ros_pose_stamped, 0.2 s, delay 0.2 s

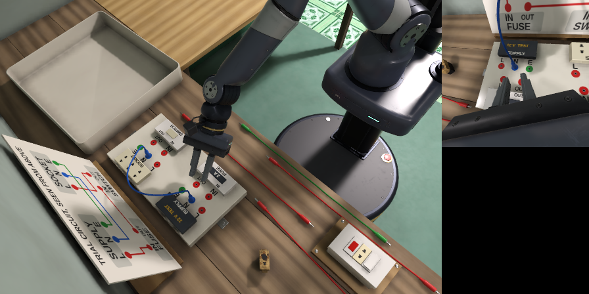R 629 -141 83, 64 21 -74, 35 -93 4, 23. Camera 827 196 853, -33 -39 -86, -70 71 -6
pose: {position: {x: 0.6290, y: -0.1413, z: 0.0826}, orientation: {x: -0.916, y: -0.175, z: -0.357, w: 0.046}}
gripper: {position: 0.0234}

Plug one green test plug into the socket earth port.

pose: {position: {x: 0.5776, y: -0.1547, z: 0.1000}, orientation: {x: -0.926, y: -0.273, z: -0.259, w: -0.010}}
